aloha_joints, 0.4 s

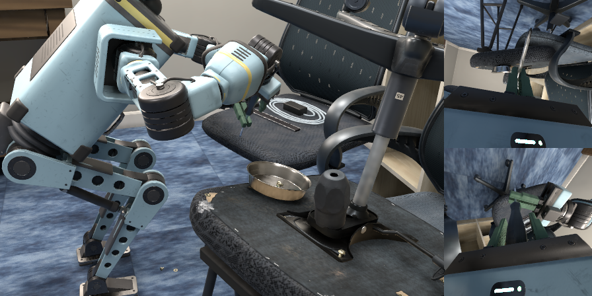R joints 123 92 -67 129 121 -70 5, 436 -306 746, 16 59 -79, -53 73 43, 46. L joints 115 -3 -86 100 54 -40 20, 423 -279 674, 4 -86 -50, 100 5 0, 4. Torso joints 123. Camera -22 -1484 1227, 27 86 -44, 96 -29 1
[2.008, -0.047, -1.494, 1.740, 0.948, -0.706, 0.354, 0.04, 2.149, 1.613, -1.173, 2.243, 2.117, -1.216, 0.081, 0.41, 0.123]

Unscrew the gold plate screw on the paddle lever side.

[2.008, -0.046, -1.492, 1.742, 0.947, -0.705, 0.355, 0.00, 2.175, 1.609, -1.131, 2.199, 2.157, -1.284, 0.077, 0.41, 0.123]
